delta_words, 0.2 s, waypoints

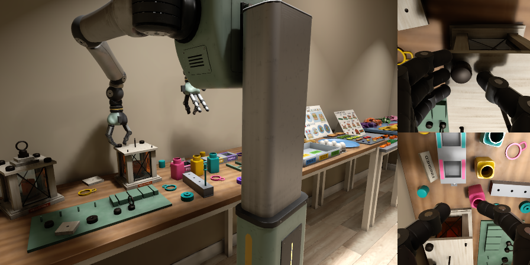R -40 102 1162, 0 100 -1, 61 -1 -79, 29, tips 0 -24 145, 23 102 129, 0 23 146, -23 101 131. L -389 236 1052, 0 100 0, 84 0 54, 29, tips 0 24 145, 23 -22 146, 0 -23 146, -23 -22 147. Base. Camera 426, 0 18 98, 100 2 0

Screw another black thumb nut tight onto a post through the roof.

R left 1 open 1t500499500i500499500m500500500r500503497 L left 1 down 1 away 1 ccw 28t500500500i500500500m500500500r500500500 B500500500
